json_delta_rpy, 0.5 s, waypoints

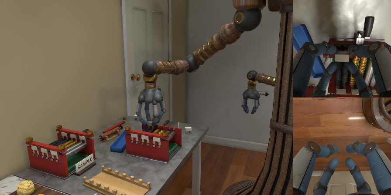R 421 -357 725, 0 -1 -100, 32 95 -1, 31, tips 0 -25 178, 26 0 179, 0 26 178, -26 0 179. L 342 652 883, 0 1 -100, -27 -96 -1, 47, tips 0 33 179, 33 1 179, 0 -34 179, -33 0 178. Base. Camera -685 1362 1309, 81 -54 -23, -56 -83 -3

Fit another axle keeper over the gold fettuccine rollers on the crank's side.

{"right": {"position": {"x": 0.0, "y": -0.2, "z": 0.0}, "thumb": {"thumb_x": 0.0, "thumb_y": -0.3, "thumb_z": -0.1}, "index": {"index_x": 0.4, "index_y": -0.3, "index_z": 0.1}, "middle": {"middle_x": -0.1, "middle_y": -0.2, "middle_z": 0.0}, "ring": {"ring_x": 0.0, "ring_y": -0.4, "ring_z": 0.1}}, "left": {"position": {"x": 50.6, "y": -18.8, "z": 42.0}, "rotation": {"roll": 0.2, "pitch": -0.1, "yaw": -1.2}, "thumb": {"thumb_x": 0.0, "thumb_y": 0.1, "thumb_z": 0.0}, "index": {"index_x": 0.1, "index_y": 0.0, "index_z": 0.0}, "middle": {"middle_x": -0.4, "middle_y": 0.5, "middle_z": 0.0}, "ring": {"ring_x": -0.1, "ring_y": 0.1, "ring_z": 0.0}}}
